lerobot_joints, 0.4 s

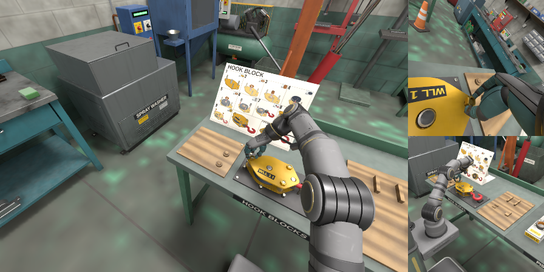R joints -24 45 -6 59 40 87 -110, 472 270 65, 0 0 -100, -56 83 0, 9, tips 12 24 104, 13 54 105, 5 37 62. Torso joints 484. Base. Camera 10 203 590, 61 38 -70, 53 -85 0
{"j1.pos": -24.4, "j2.pos": 44.9, "j3.pos": -5.5, "j4.pos": 59.5, "j5.pos": 39.8, "j6.pos": 87.3, "j7.pos": -110.3, "grip.pos": 11, "thumb_x.pos": 12.4, "thumb_y.pos": 24.1, "thumb_z.pos": 104.3, "index_x.pos": 12.6, "index_y.pos": 54.0, "index_z.pos": 105.4, "middle_x.pos": 4.9, "middle_y.pos": 36.9, "middle_z.pos": 61.8, "t1.pos": 483.6, "forward.pos": 0.0, "left.pos": 0.0, "turn_left.pos": 0.0}

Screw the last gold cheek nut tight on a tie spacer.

{"j1.pos": -34.3, "j2.pos": 23.3, "j3.pos": -14.3, "j4.pos": 93.9, "j5.pos": 47.6, "j6.pos": 48.2, "j7.pos": -78.8, "grip.pos": 0, "thumb_x.pos": 13.5, "thumb_y.pos": 36.0, "thumb_z.pos": 100.9, "index_x.pos": 14.3, "index_y.pos": 42.6, "index_z.pos": 101.6, "middle_x.pos": 4.9, "middle_y.pos": 36.9, "middle_z.pos": 59.9, "t1.pos": 483.3, "forward.pos": 0.1, "left.pos": 0.0, "turn_left.pos": 0.0}
